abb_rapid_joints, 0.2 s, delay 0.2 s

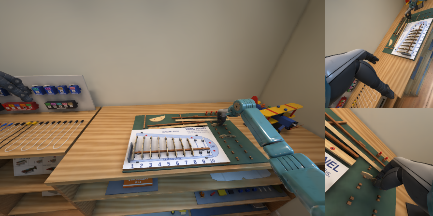R joints 42 48 -1 73 39 -72 6, 578 -561 30, 0 0 -100, 95 -32 0, 0, tips 15 39 125, 16 54 126, 6 43 74. L joints 105 51 -43 98 95 -103 10, 478 257 368, 0 0 -100, -76 65 0, 96, tips 15 12 123, 21 -106 124, 4 -106 125. Torso joints 251. Base. Head -19 32. Camera 176 -29 488, 81 -27 -52, -32 -95 0
T_ROB_R: MoveAbsJ [42.1,47.9,-0.9,73.1,38.6,-72.3,5.9], vmax, fine, tool0;
T_ROB_R: g_MoveTo 0.0;
T_ROB_R: Set_thumb [15.1,38.6,124.6];
T_ROB_R: Set_index [16.3,53.7,126.2];
T_ROB_R: Set_middle [6.2,43.2,73.8];
T_ROB_L: MoveAbsJ [104.9,51.2,-42.8,98.1,95.4,-103.3,9.7], vmax, fine, tool0;
T_ROB_L: g_MoveTo 96.0;
T_ROB_L: Set_thumb [15.2,12.0,123.1];
T_ROB_L: Set_index [21.2,-105.7,124.2];
T_ROB_L: Set_middle [4.1,-106.2,125.3];
Set_torso [250.7];
Set_base [0.0,0.0,0.0];
Set_head [-18.8,31.6];

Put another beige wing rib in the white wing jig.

T_ROB_R: MoveAbsJ [43.6,49.4,-0.3,76.0,41.0,-76.2,5.1], vmax, fine, tool0;
T_ROB_R: Set_thumb [16.0,46.6,121.6];
T_ROB_R: Set_index [18.2,44.5,122.1];
T_ROB_R: Set_middle [6.2,43.3,69.9];
Set_base [0.0,-0.2,0.0];
Set_head [-18.7,31.6];
